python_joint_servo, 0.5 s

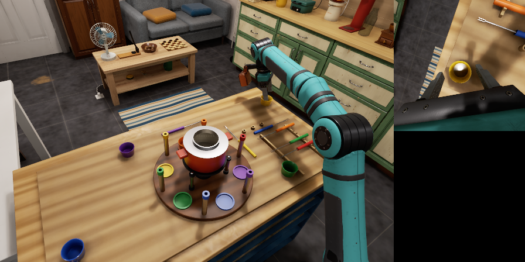R joints 22 31 63 -16 98 -53, 827 -377 72, -29 -17 -94, -50 87 0, 75. Camera 223 486 726, 59 -43 -68, -57 -82 3
arm.servo_j([0.387, 0.540, 1.093, -0.273, 1.715, -0.917])
arm.gripper.move(0.075)

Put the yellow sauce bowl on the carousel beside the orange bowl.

arm.servo_j([0.387, 0.539, 1.137, -0.271, 1.672, -0.905])
